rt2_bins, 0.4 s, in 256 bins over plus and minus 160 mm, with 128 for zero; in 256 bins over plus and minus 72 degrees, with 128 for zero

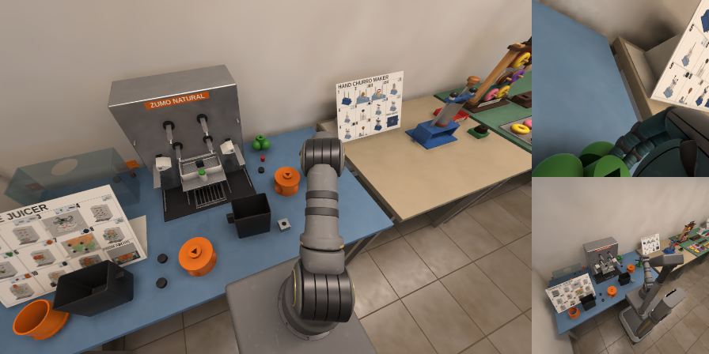R 540 -334 75, 1 0 -100, 64 -77 1, 35, tips 13 12 105, 18 60 106, 3 61 105. Base. Camera 12 131 784, 60 -23 -77, -36 -93 0

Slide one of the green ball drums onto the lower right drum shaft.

0 128 128 143 128 128 128 198 129 142 124 128 119 125 129 122 127 128 128 128
